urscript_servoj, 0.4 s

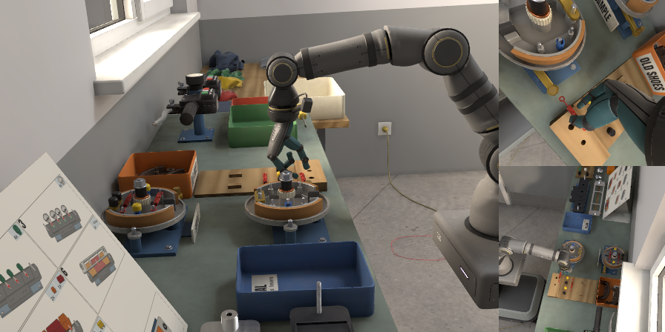R joints 12 26 9 75 -5 79 -12, 486 -36 53, -59 -10 -80, 79 12 -60, 7, tips 13 25 104, 13 54 105, 6 35 60. Torso joints 410. Base. Camera 569 1071 463, 2 -94 -34, -100 0 -5
servoj([0.2010, 0.4597, 0.1529, 1.3020, -0.0789, 1.3805, -0.2041])
rq_move(231)
set_thumb([0.013, 0.025, 0.104])
set_index([0.013, 0.054, 0.105])
set_middle([0.006, 0.035, 0.060])
set_torso([0.410])
set_base([0.000, 0.000, 0.0000])

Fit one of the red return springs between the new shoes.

servoj([0.3709, 0.2202, 0.1720, 1.6296, 0.1879, 1.0394, -0.3764])
rq_move(228)
set_thumb([0.013, 0.025, 0.105])
set_index([0.012, 0.053, 0.105])
set_middle([0.006, 0.036, 0.061])
